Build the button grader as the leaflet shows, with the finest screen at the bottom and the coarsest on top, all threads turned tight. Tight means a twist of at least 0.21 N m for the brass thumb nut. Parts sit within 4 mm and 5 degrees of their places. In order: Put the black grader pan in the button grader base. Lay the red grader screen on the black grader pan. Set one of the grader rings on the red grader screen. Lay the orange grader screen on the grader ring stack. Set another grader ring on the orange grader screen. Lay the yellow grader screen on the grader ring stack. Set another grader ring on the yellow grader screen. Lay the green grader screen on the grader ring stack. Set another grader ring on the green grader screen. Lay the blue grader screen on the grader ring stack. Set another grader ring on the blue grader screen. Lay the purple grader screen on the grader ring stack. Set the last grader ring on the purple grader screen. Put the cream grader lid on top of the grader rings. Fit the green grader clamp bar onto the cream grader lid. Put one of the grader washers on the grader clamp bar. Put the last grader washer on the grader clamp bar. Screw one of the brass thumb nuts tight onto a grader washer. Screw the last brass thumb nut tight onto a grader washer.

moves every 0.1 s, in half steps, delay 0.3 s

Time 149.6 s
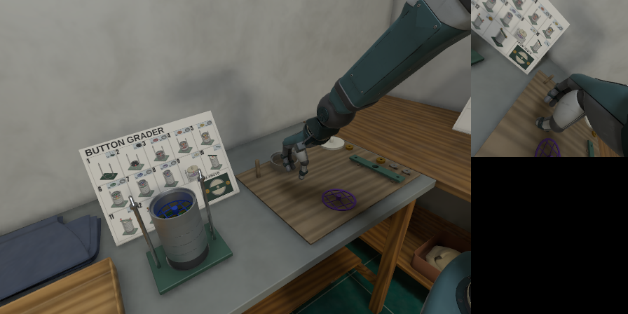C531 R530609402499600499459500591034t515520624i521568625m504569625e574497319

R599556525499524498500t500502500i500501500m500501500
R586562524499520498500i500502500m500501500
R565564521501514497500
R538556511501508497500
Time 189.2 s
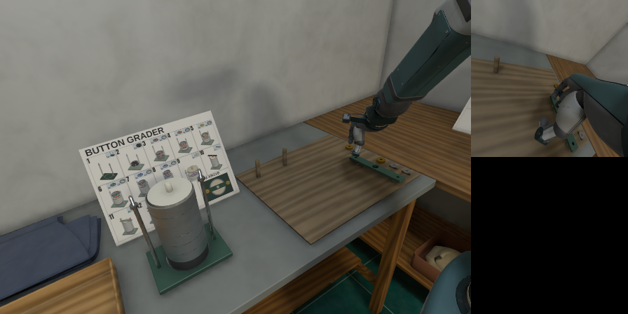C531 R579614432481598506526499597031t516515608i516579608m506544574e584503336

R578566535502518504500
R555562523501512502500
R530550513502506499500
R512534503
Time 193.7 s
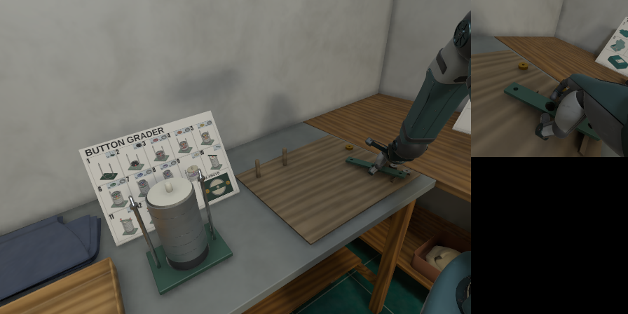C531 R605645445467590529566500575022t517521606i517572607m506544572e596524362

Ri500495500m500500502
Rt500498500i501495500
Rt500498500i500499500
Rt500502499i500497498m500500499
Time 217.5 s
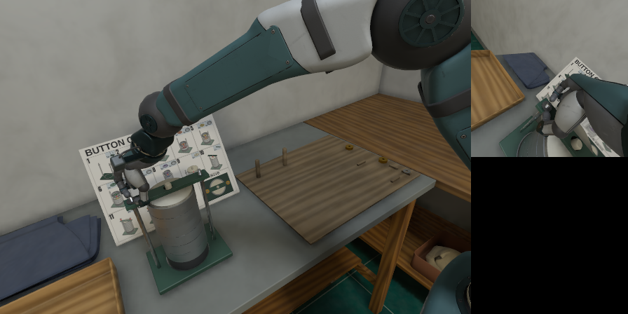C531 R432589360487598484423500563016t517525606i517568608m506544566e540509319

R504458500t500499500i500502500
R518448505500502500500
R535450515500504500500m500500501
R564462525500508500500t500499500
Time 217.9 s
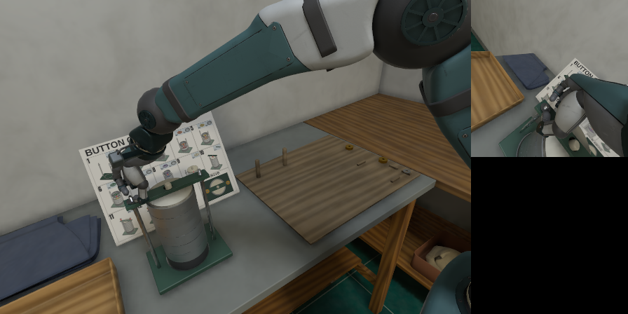C531 R432586360487598484423500563016t517525606i517569608m506543573e540509318

R590474533500512500500
R605488537500514500500
R610500542499516498500
R610510544501518497500
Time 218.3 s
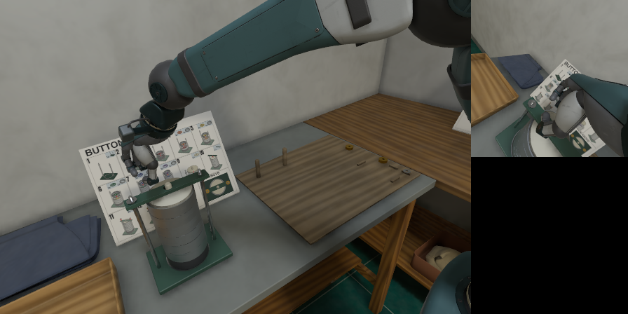C531 R442577364486598485426500567019t517524606i517571608m506544574e547505317

R610514544501518497500
R612516543501518497500
R610520544501520497500
R610522544501520497500
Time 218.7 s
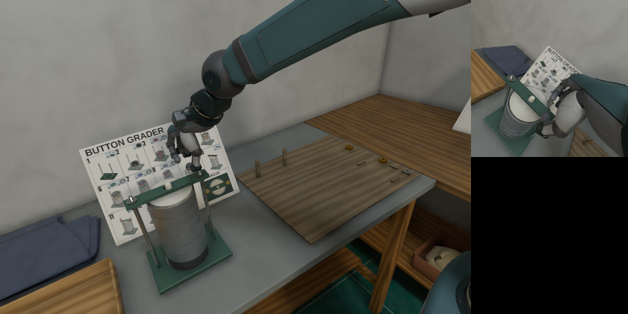C531 R464578372485598487434499575019t517523606i517571608m506544574e561499313

R610524544501522497500
R610524544499524498500
R610526544499524498500
R610528544501524497500
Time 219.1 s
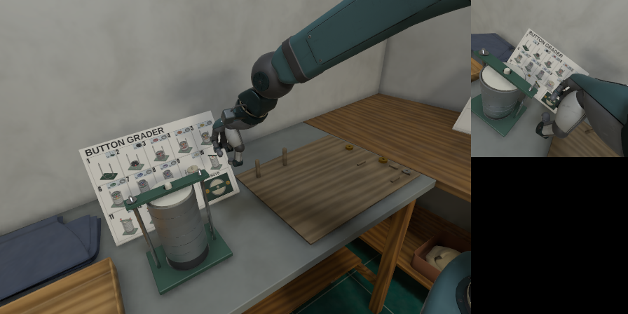C531 R486582380484598490445499584019t517523606i517571608m506544574e572496309

R613528545501524497500
R613528545501526497500
R611530546501528497500
R610532544501528497500
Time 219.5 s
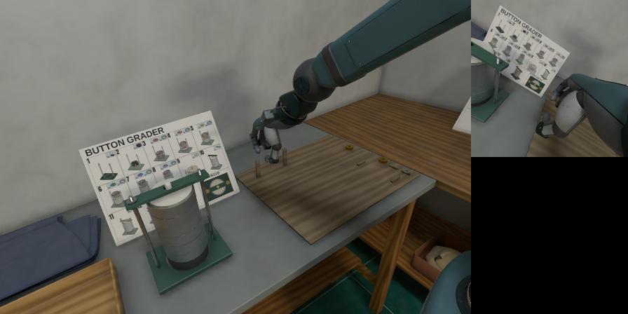C531 R508587388483598493461500592019t517523606i517571608m506544574e578495305

R613532545501528497500
R612532543501528497500
R612532543501528497500
R612532543501528497500
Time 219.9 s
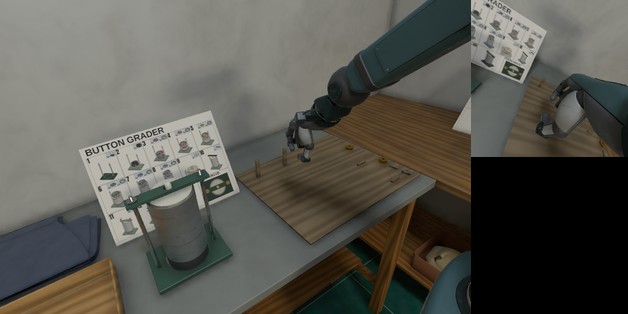C531 R530593397482598496479500598019t517523606i517571608m506544574e581495304

R615532544501528497500
R614534542501528497500
R614534542499528498500
R612534543499526498500
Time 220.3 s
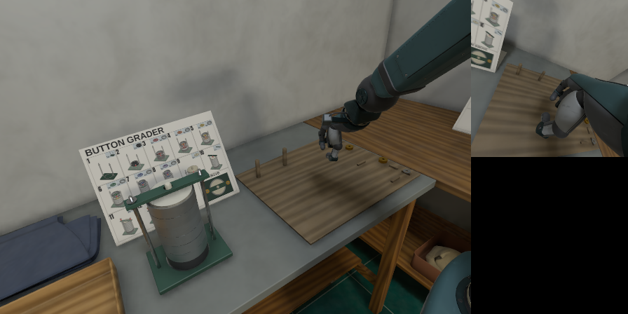C531 R551600405483598500498500600019t517523606i517571608m506544574e581495308

R614536542501526497500
R613538540501524497500
R613538540501524497500
R611538541501524497500
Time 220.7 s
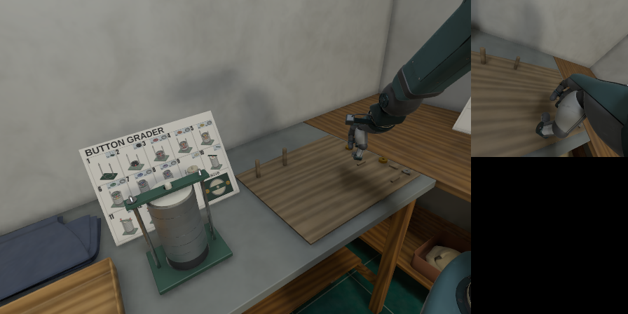C531 R573607414483599502518501598019t517523606i517571608m506544574e583496316

R611540539501522497500
R611542539501520497500
R611544539499520498500
R608548538499518498500
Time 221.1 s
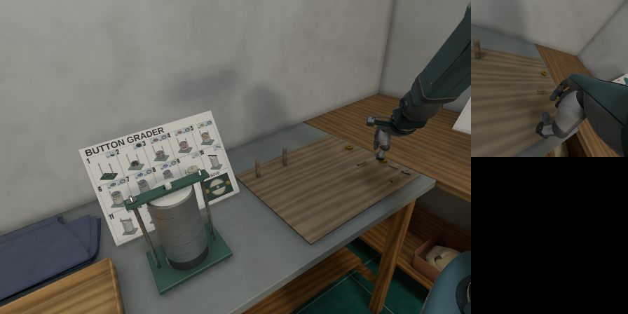C531 R594615422485599505534500594019t517523606i517571608m506544574e587500328

R603554536501518497500
R589558532502514499500
R573558526502512499500
R547552516
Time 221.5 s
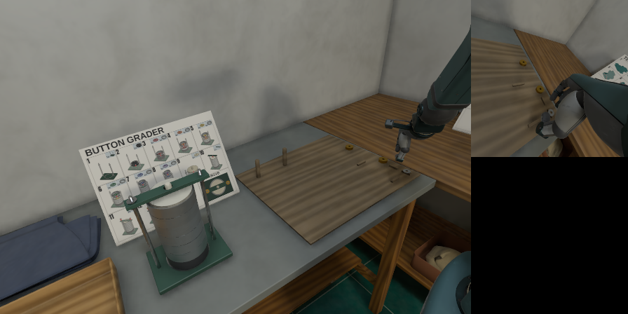C531 R616624430486599506546501589019t517523606i517571608m506544574e595506340

R522540505
R506524499
R502510499500500500500
hold
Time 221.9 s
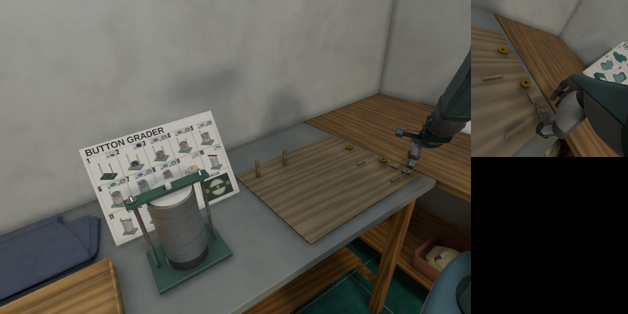C531 R628635435487599508552500585019t517523606i517571608m506544574e603515351

hold
R500500500
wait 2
R502514504
R503530505i500499500
R502538504t500503499i500497499m500500499
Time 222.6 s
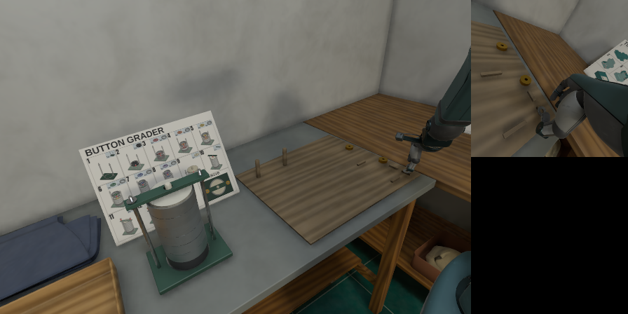C531 R628637434487599508552500585019t517523606i517571608m506544574e604517352

R501534502t500501500i500499500m499500500
R500520500t500502499i500498499m500500499
Rt500499500i500500501m500500501
Rt500501500i500498500m501500500
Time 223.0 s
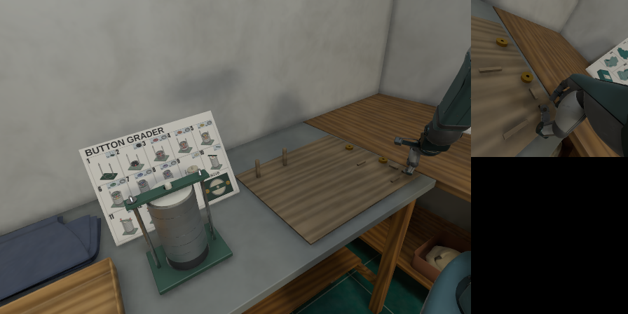C531 R629642435487599508552500585018t517524606i517570608m506544574e605520355

R499500498t501504500i501495500m500500501
Rt501504501
Rt501504500i501495500
Ri500495500
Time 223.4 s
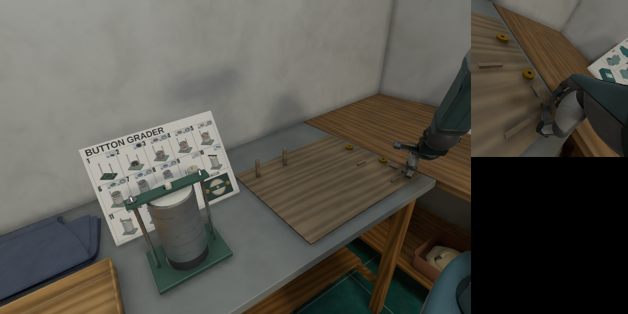C531 R629645435487599508552500585016t517525606i517568608m507544574e605521357

Rt500502500i500495500
Rt499498500i500499500
Rt500501499i501498499m500500498
Rt500504498i501497498m500500497
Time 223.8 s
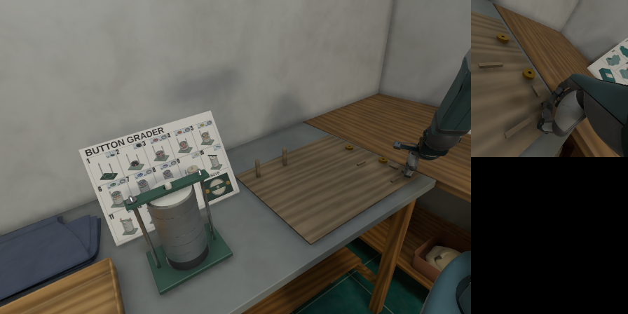C531 R628645435487599508552500585009t518529606i518562608m506543574e605521357

Rt500504498m500500497
Rt500505498i500494498m500500497
Rm500500497
Rm500500497
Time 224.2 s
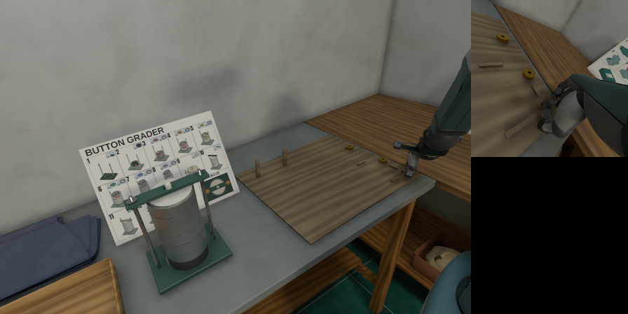C531 R628645435487599508552500585009t518529607i518562608m506544572e605521357

Rm500500497
R500498500
R500482500m500500497
R495460498
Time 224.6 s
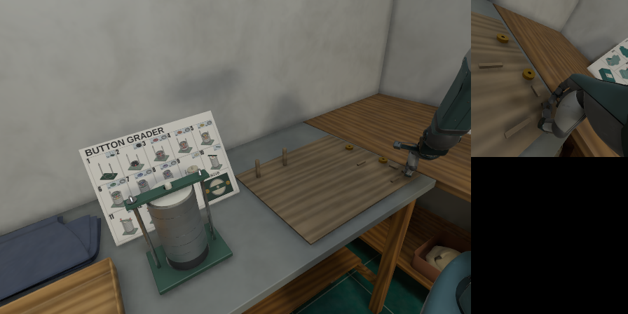C531 R628644435487599508552500585008t518530607i518562608m506544569e605521357

R476434491500496500500m500500497
R453422484500492500500
R433420478500488500500
R419426473500486500500m500501499
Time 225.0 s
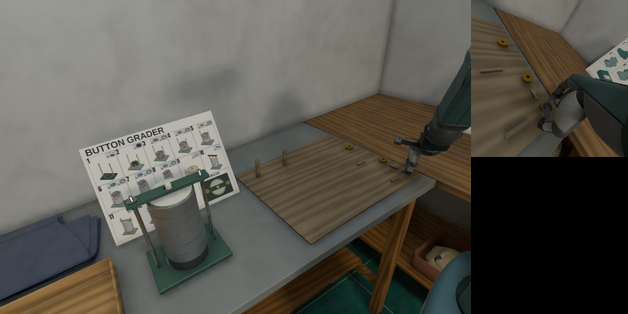C531 R628639435487599508552500585008t518530607i518562609m506544565e604519355

R410436471500484500500
R404442469498482501500
R400446469498480501500
R398448470498480501500
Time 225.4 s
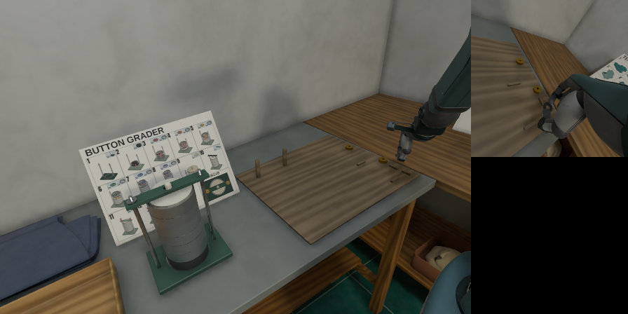C531 R614623430487599507544499590008t518530607i518562609m506544563e597508343

R395452469498478501500
R395454469498478501500
R394456470500476500500
R393456468500476500500
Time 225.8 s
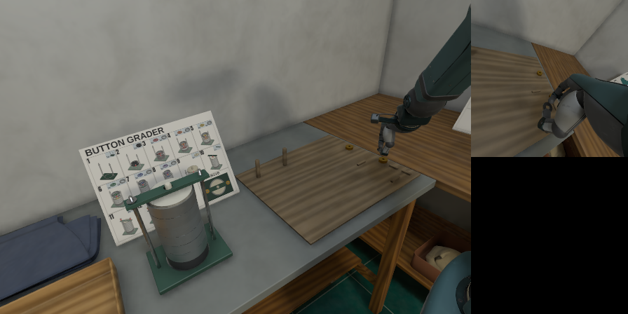C531 R594612423486599505531500595008t518530607i518562609m506545563e588501330

R390458467498474501500
R390460467498474501500
R390462467501474502500
R389462465501474502500
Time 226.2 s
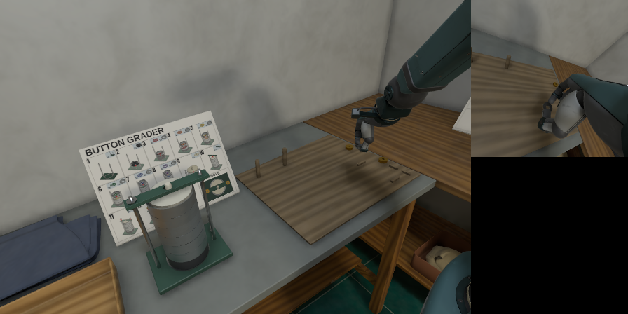C531 R574603416486599502515500599008t518530607i518562609m506545563e583497318

R387462466498472501500
R387462466498472501500
R387464466499472503500
R387464464501472502500
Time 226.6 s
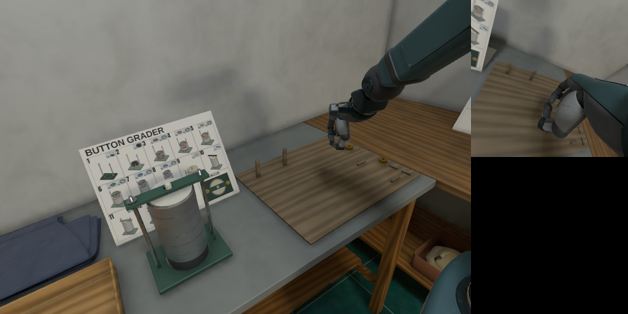C531 R553595409486599500496500600008t518530607i518562609m506545563e582495309

R387466464501472502500
R387466464498474501500
R387466464498474501500
R386468462498474501500
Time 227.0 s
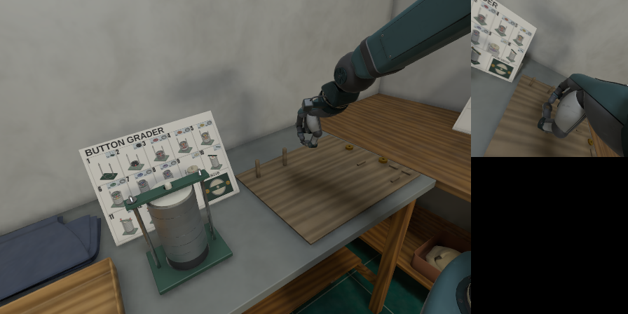C531 R531587402486599497477500597008t518530607i518562609m506545563e581495305

R386470462501474502500
R386472462501474502500
R385474460499476503500
R385476460498476501500
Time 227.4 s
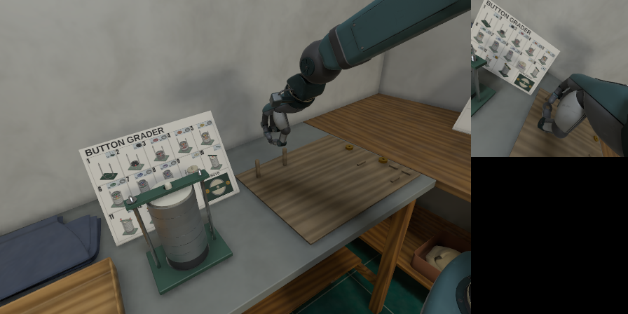C531 R510581395487599494459500591008t518530607i518562609m506545563e579495306

R383480461500478500500
R388486461501478502500
R401500466501482502500
R421512472499486503500
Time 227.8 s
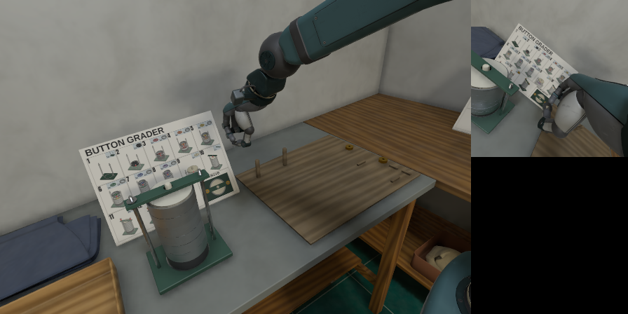C531 R488575387489599492444500583008t518530607i518562609m506545563e573496310

R450522481
R475526489500496500500
R491520495500498500500
R497510499
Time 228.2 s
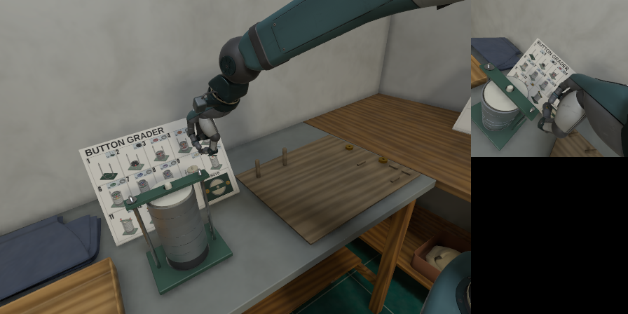C531 R470576381489599490435500576008t518530607i518562609m506545563e564498314

hold
Rt499503498i502493496
R500500500
hold
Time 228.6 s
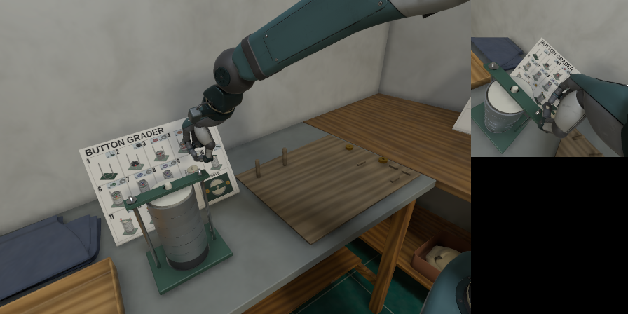C531 R468579380489599490434500575008t518530607i518562609m506545563e562499315

hold
R499506498
R497512497
R497516497
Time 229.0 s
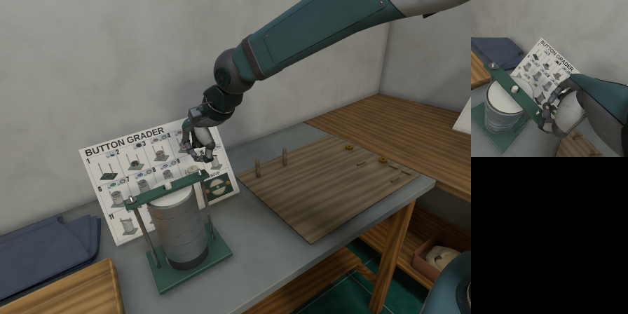C531 R468579380489599490434500575008t517530607i519562608m506545563e562499315

R497516499
R497516499
R497516499
R497516499
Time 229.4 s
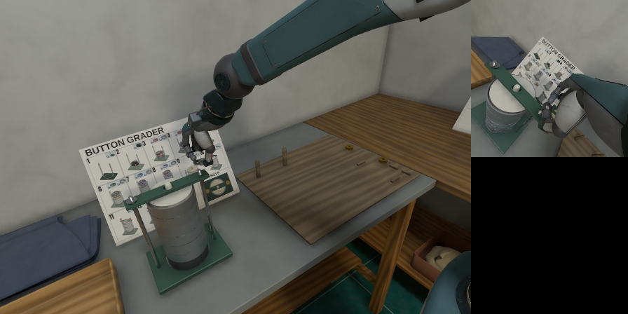C531 R467582380489599490434500575008t517530607i519562608m506545563e561499316

R500516500
R500516500
R500516500
R500518500500500500500
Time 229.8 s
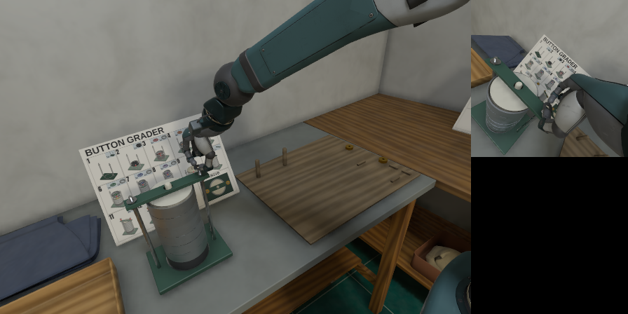C531 R467585380489599490434500575008t517530607i519562608m506545563e560500317

R500514500
R500508500
hold
hold
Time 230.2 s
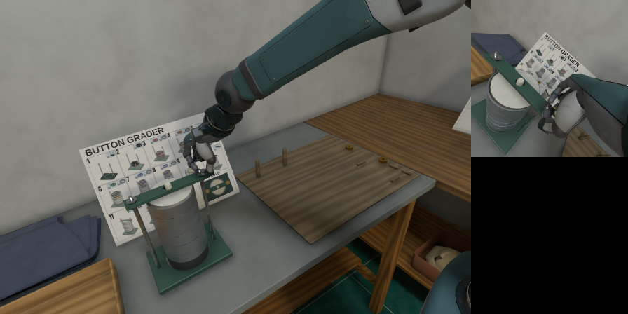C531 R467588380489599490434500575009t517530607i519562608m506545563e559500317

hold
Rt500502499i500497499
Rt501500500i500499500
Rt500498500i500502500
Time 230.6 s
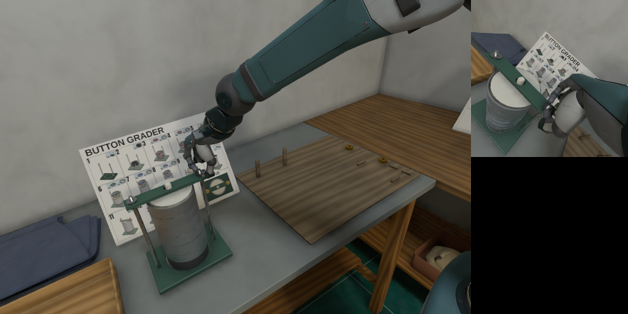C531 R467589380489599490434500575009t517530607i519562608m506545563e559500318

Rt500495501i500505500
Rt499494500i499507500m500499503
Rt500497499m500500506
Rm500499507
